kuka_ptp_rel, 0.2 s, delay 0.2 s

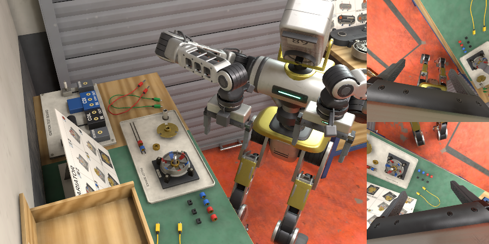R joints 125 29 -95 97 -58 98 -112, 393 -92 325, 0 0 -100, 0 100 0, 110. L joints 147 35 -114 96 -45 98 -126, 373 155 387, 0 0 -100, 0 -100 0, 110. Torso joints 378. Base. Camera 1164 215 1096, -65 -38 -66, -51 86 0

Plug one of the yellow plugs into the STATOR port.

R: PTP_REL {A1 0.04, A2 0.13, A3 0.02, A4 0.20, A5 0.02, A6 0.02, A7 0.08}
L: PTP_REL {A1 -0.04, A2 -0.02, A3 0.03, A4 0.00, A5 -0.01, A6 -0.05, A7 0.03}
SET_base({forward 1.7, left 0.2, turn_left 0.33})
